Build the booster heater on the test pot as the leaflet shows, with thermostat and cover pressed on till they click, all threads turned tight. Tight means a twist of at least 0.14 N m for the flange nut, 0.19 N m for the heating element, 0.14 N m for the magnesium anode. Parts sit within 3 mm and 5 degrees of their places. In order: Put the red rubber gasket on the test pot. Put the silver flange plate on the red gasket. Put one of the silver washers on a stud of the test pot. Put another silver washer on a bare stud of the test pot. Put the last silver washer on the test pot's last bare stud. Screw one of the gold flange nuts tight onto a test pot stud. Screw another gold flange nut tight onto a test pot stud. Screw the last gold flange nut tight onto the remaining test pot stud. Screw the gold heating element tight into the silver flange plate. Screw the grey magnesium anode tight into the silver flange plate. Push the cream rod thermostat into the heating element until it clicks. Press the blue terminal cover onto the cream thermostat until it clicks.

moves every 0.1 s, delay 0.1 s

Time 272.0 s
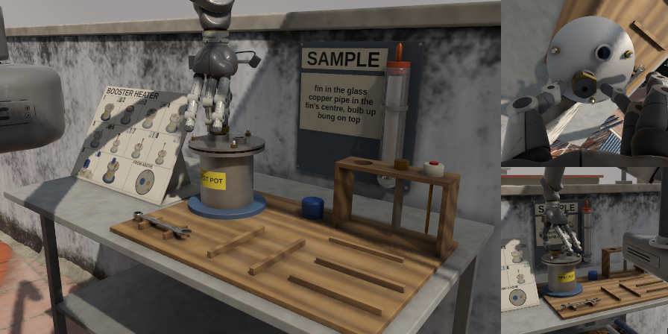C515 R480545513502600497500497400062t500455675i530615664m500541678r470617663e417433451

R501500500500447502500t500502500r500505496
R500500499500447502500t500501500i500503497e515489493
R500499499499447501500
R500500500499447501500i500503497r500502498
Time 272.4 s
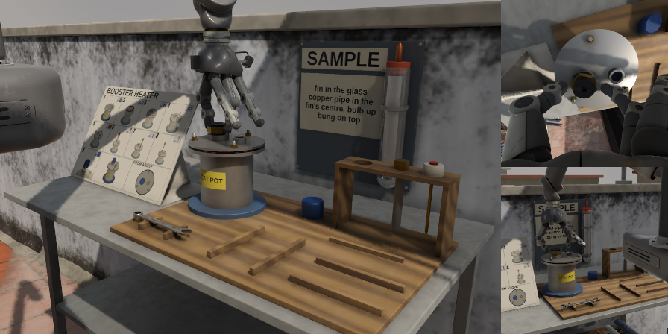C515 R480545513501600497573497432060t500457676i530622660m500541678r470622659e424428448

R501500501500448502500i500505496r500503497
R501500500500448502500
R500499500499447502500i500503497r500504497
R499499500499447502500
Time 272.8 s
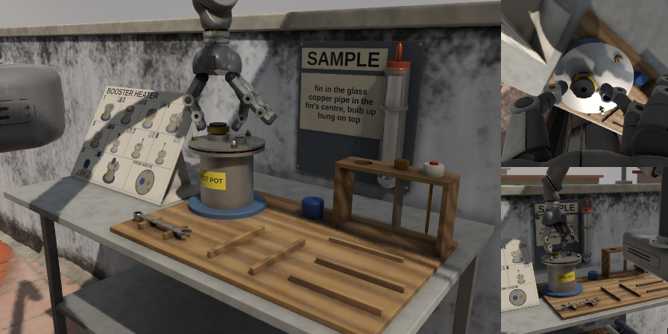C515 R480545513501600497600499507060t500457676i530625657m500541678r470622659e432425445

R500500500500447502500r500502498
R500500500500447502500
R500500500499447501500
R500500500499448501500
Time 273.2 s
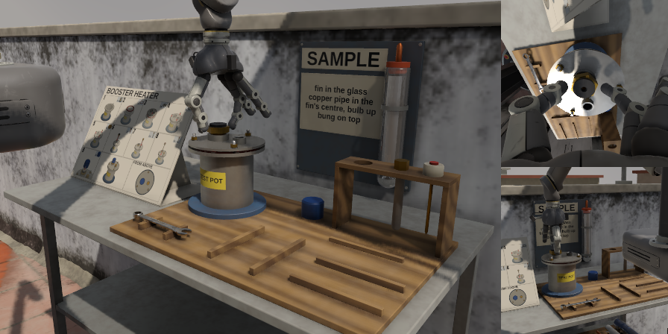C515 R480545513501600497562501578060t500457676i530625656m500541678r470625657e440423441

R500500500500451502500
R500499500500470502500
hold
R499500500500499500500
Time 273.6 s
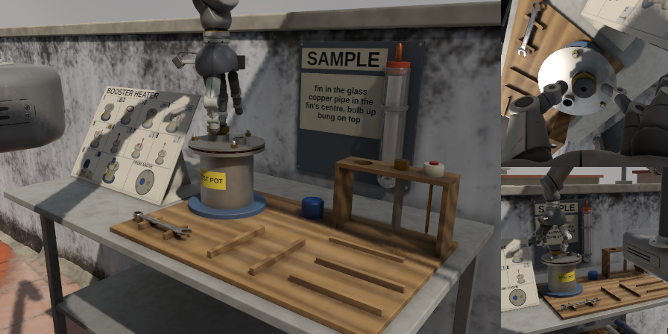C515 R480545513501600498509502600060t500457676i530625656m500541678r470625657e445422439

hold
hold
hold
hold
